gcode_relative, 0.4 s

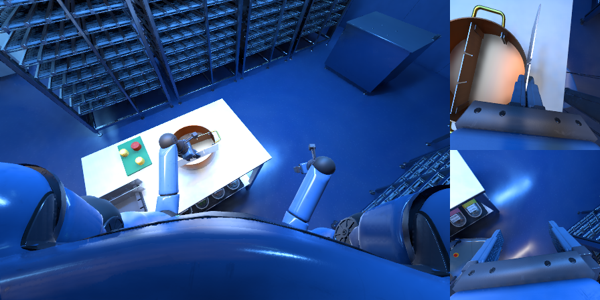R 425 -404 172, 37 -20 -91, 18 -94 29, 94. L 471 177 163, 21 -37 -91, -87 -50 1, 7. Base. Camera 97 3 903, 49 3 -87, 5 -100 0

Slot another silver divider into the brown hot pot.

T2 G91 G1 X68.8 Y32.8 Z-13.1 A0.1 B0.1 C-2.5 S0.0
